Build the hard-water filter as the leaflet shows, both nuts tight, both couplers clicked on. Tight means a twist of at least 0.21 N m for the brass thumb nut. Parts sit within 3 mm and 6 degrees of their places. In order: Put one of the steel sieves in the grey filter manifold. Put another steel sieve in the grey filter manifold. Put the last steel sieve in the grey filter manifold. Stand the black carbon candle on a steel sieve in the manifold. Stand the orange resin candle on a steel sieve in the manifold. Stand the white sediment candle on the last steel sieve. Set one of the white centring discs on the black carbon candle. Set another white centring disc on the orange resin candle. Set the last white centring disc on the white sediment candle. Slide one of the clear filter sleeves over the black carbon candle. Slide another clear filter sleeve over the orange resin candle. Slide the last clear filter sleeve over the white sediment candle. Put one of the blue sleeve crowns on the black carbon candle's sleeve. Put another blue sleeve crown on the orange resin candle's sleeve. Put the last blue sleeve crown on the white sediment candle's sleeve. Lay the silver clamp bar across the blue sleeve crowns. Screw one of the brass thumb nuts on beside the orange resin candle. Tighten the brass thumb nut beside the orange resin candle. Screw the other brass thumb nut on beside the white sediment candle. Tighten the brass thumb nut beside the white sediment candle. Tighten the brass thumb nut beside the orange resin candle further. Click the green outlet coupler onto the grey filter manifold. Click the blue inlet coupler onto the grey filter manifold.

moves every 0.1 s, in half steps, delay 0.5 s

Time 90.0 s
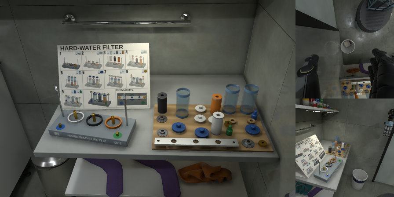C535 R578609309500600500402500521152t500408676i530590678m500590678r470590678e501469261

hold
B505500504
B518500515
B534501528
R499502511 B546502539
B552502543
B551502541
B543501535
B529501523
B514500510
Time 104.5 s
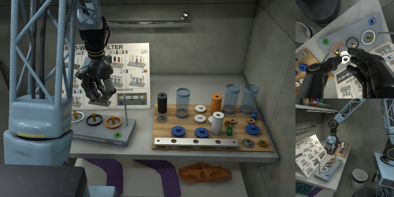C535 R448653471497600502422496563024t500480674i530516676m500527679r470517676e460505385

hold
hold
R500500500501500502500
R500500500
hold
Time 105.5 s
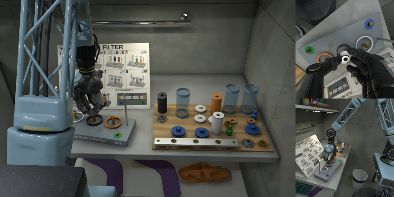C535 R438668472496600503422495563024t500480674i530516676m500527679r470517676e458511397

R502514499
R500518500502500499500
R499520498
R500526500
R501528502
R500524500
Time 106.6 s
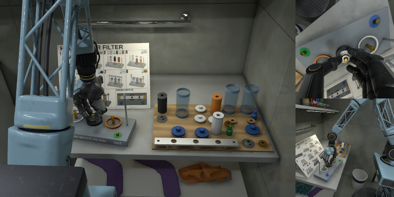C535 R438675472497600506422494563019t500481673i530516676m500524678r470517676e456513401

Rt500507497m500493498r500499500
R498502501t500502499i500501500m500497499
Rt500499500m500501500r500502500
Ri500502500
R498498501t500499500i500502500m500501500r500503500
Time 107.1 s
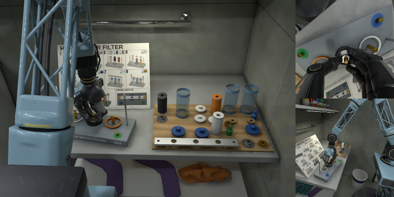C535 R438677472497600507422494563018t500481674i530514676m500523678r470515676e456514402

Rt500499500i500502500m500502500
R498494501t500496500i500505500m500504500r500505500
R500476500t500491501i500510502m500506500r500510502
R503456500500506500500t500491501i500511502r500510502
R520442502500528500500t500493501m500502500r500508502
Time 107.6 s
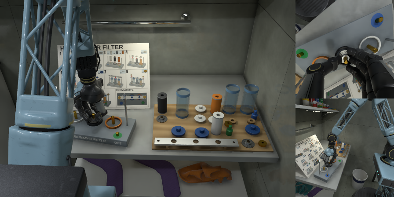C535 R438677473497600507422494563020t500480674i530515676m500524678r470515676e456514403

R539440504498552501500t500495501i500505501
R553444508497568500500
R559452509497574500500r500502500
R559456509497576500500r500501500
R560458507497576500500
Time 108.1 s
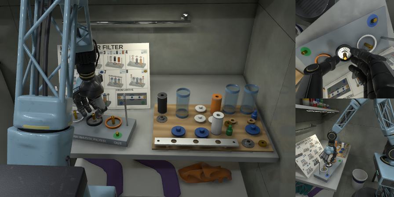C535 R438671473498600507425494565034t500473675i530525677m500530678r470525677e456512399

R559458509497576500500
R559458509498576501500
R559456509500576500500
R560456507500576500500e502494490
R559460509497576500500e505498496
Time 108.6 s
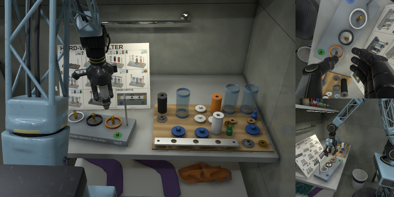C535 R453658475501600505478495597037t500469676i530528678m500530678r470529678e453507390

R562468509498576501500e503502503
R559488509498576501500
R558508507498576501500
R559530509498576501500
R559542509500576500500
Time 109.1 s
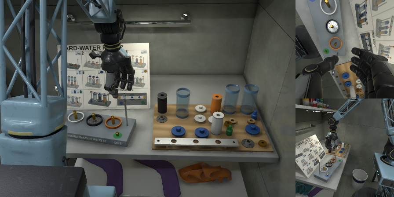C535 R468646477503600503545496589037t500469676i530528678m500530678r470529678e452505386

R560548507500576500500
R560548507501574502500
R560548507501576502500
R560548507503576500500
R559552509502576499500
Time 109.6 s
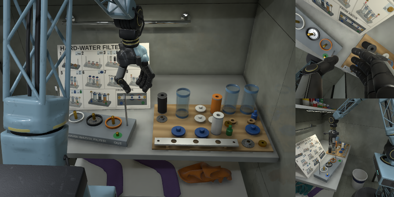C535 R483647479502600499592499539037t500469676i530528678m500530678r470529678e453507391

R558558507502572499500
R549572506502562499500
R538580505502548499500
R523568502502528499500
R510546500502512499500
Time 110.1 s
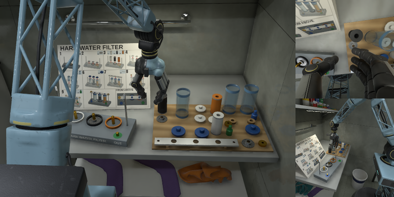C535 R499660481500600499596500471037t500469676i530528678m500530678r470529678e455515404

R503522497503504500500
hold
R500502500
hold
hold
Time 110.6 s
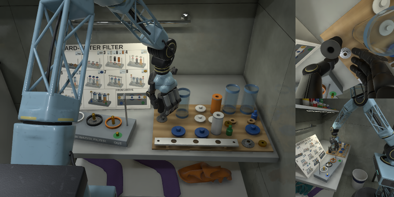C535 R509677483500600499575500433037t500469676i530528678m500530678r470529678e458526418

hold
R497516500499500498500
R493534498499498498500
R494540499
R499530498
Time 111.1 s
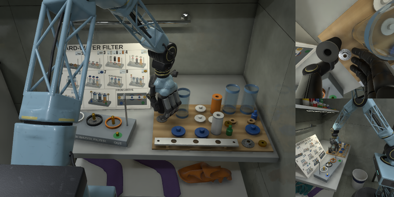C535 R509680482499600500574501433037t500469676i530528678m500530678r470529678e460528419

R500516500
hold
Rm500499500
hold
Rt500502500i500498500m500498500r500498500
Rt500505500i500495500m500495500r500495500
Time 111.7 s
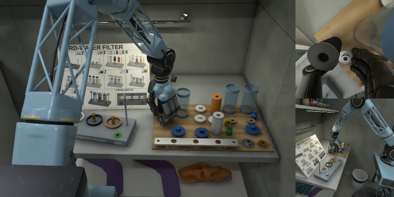C535 R508686482500600500575500433037t500469676i530528678m500530678r470529678e460531422

Rt500509500i500491500m500491500r500492500
Rt500511500i500495500m500488500r500490500
Rt500505500i500495500m500495500r500495500
Rt500500499i500495500m500494500r500496500
Rt500503499i500499500m500497499r500499500
Rt500509497i500498499m500495498r500497499
Rt500514496i500496498m500493498r500495498
Rt500515495i500495498m500491498r500494498
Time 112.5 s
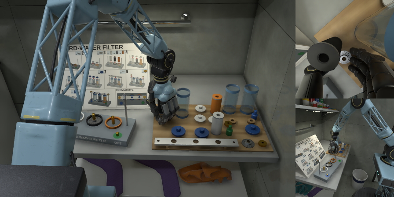C535 R508686482500600500575500433027t500475676i530522678m500525679r470521678e460531422

R502504499m500490497
R500484497r500498499
R500458497
R493426498500494500500
R485408497500486500500
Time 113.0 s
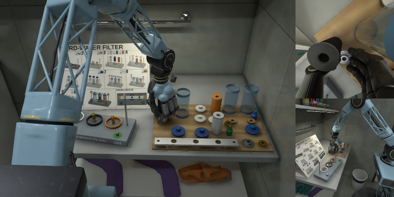C535 R508686482500600500575500433024t500477676i530517677m500525678r470515677e460531422

R470400491500468500500
R455400486499452498500
R436406482497434497500
R425414478497424497500
R421420477499420498500
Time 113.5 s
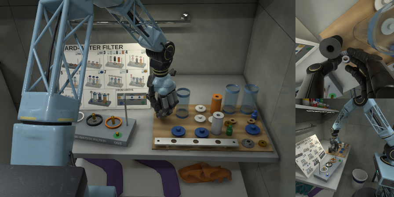C535 R507676482500600500576500435024t500480675i530514676m500527679r470512676e458527418

R420422475499418498500
R421428477499418498500
R420436478499418498500
R421458477499420498500
R420478478499420498500
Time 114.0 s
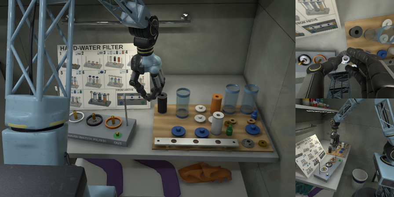C535 R493652478502600501598498483024t500480675i530514676m500527679r470512676e451511399

R423500478499420498500
R427518480502424499500
R445552483500444500500
R468582490500466500500
R486600496498484501500
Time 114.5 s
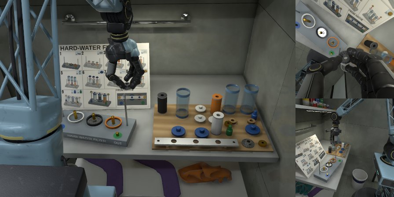C535 R472636471504600503585495553024t500480675i530514676m500527679r470512676e448501379

R493598498501494502500
R497582497501498502500
R499566498
R499546498500498500500
R500530500
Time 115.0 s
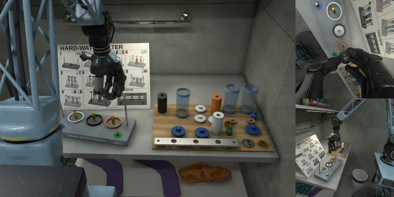C535 R458648468503600505548494588023t500481675i530514676m500527679r470512676e446501378

R500514500
R500506500
hold
hold
hold
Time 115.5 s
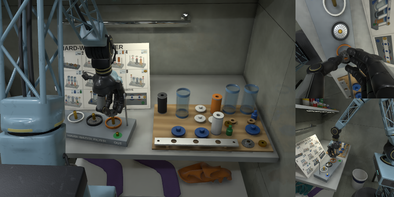C535 R457666467503600505545495589023t500481674i530514676m500527679r470512676e447507391

R503504497502500499500
R505508496500500497500
R503512497500500497500t500506498i500498500m500493499r500499500
R502514499t500504499m500496500r500498500
R502518499t500491504i500504502m500505502r500505502
R500526497t500495503i500503501m500503502r500504502
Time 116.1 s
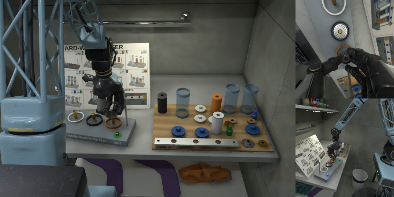C535 R457668467503600505545494589023t500481674i530514676m500527679r470512676e447508393

R499536498
R497538500
R500524500t500496502i500501501m500498501r500502501
R502516499
Rm500497500
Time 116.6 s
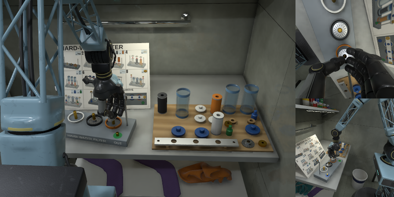C535 R458670467504600506545493589003t500489672i530513676m500515675r470512676e446508394

R499502498
Rm500497499
hold
hold
R500500500i500501500
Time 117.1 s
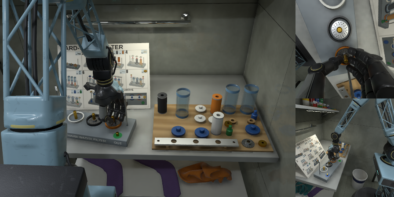C535 R458677467504600505545493589013t500482675i530517678m500519679r470516678e447512400

R501502502t500496500i500504500m500500499r500504500
R501500502t500492500i500508500m500505498r500508500
R501498502t500489500i500512500m500510498r500510500
R503496500t500491500i500511500m500511500r500509500
R503494500t500492500i500506500m500507501
R502476499t500492501i500502500
R500450500
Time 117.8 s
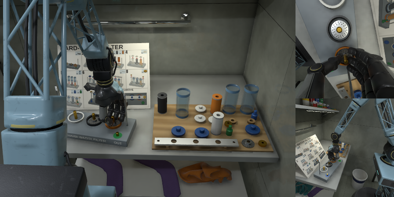C535 R458677467504600506545493589016t500479676i530518678m500518678r470519678e447512400

R500414500t500499500
R500390500
R501376502
R506376501t500501500
R536400494499498498500
